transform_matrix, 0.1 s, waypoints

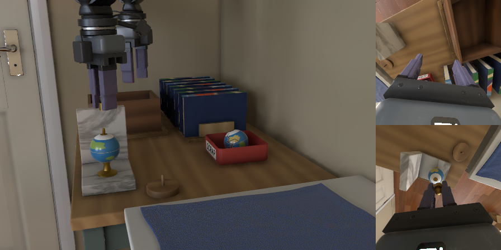R 281 50 169, 0 0 -100, 89 -46 -1, 21. L 222 308 182, 0 0 -100, -4 100 0, 76. Base. Camera 650 -562 312, -31 91 -27, 95 31 -2
right matrix: 0.460 0.888 -0.005 0.281 0.888 -0.460 0.003 0.050 0.000 -0.006 -1.000 0.169; gripper: 0.021
left matrix: -0.999 -0.036 -0.002 0.222 -0.036 0.999 -0.004 0.308 0.002 -0.004 -1.000 0.182; gripper: 0.076
base: 0.000 0.000 0.000

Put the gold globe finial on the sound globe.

right matrix: 0.450 0.893 -0.004 0.273 0.893 -0.450 0.001 0.054 0.000 -0.004 -1.000 0.151; gripper: 0.000
left matrix: -0.999 -0.038 -0.002 0.221 -0.038 0.999 0.000 0.309 0.002 0.000 -1.000 0.182
